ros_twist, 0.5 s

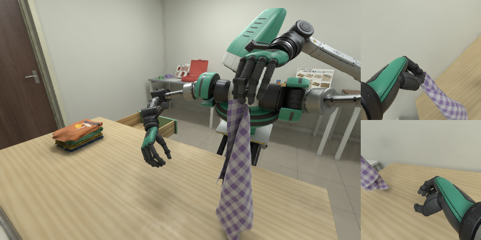R 531 -163 909, -2 68 -73, 99 9 5, 31, tips 15 24 125, 21 69 125, 4 70 125, -13 70 122, -27 72 110. L 548 86 1185, 41 -14 -90, -85 30 -43, 0, tips 16 -48 121, 21 -56 125, 4 -55 125, -13 -51 121, -27 -53 109. Base. Camera 940 172 1286, -78 -50 -38, -54 84 -1

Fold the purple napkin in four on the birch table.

right_twist: {linear: {x: 0.000, y: 0.000, z: 0.000}, angular: {x: 0.00, y: 0.00, z: 0.00}}
right_gripper: {position: 0.031}
right_thumb: {thumb_x: 0.000, thumb_y: 0.000, thumb_z: 0.000}
right_index: {index_x: 0.000, index_y: 0.000, index_z: 0.000}
right_middle: {middle_x: 0.000, middle_y: 0.000, middle_z: 0.000}
right_ring: {ring_x: 0.000, ring_y: 0.000, ring_z: 0.000}
right_little: {little_x: 0.000, little_y: 0.000, little_z: 0.000}
left_twist: {linear: {x: 0.000, y: 0.000, z: 0.000}, angular: {x: 0.00, y: 0.00, z: 0.00}}
left_gripper: {position: 0.000}
left_thumb: {thumb_x: 0.000, thumb_y: 0.000, thumb_z: 0.000}
left_index: {index_x: 0.000, index_y: 0.000, index_z: 0.000}
left_middle: {middle_x: 0.000, middle_y: 0.000, middle_z: 0.000}
left_ring: {ring_x: 0.000, ring_y: 0.000, ring_z: 0.000}
left_little: {little_x: 0.000, little_y: 0.000, little_z: 0.000}
cmd_vel: {linear: {x: 0.000, y: 0.000}, angular: {z: 0.000}}
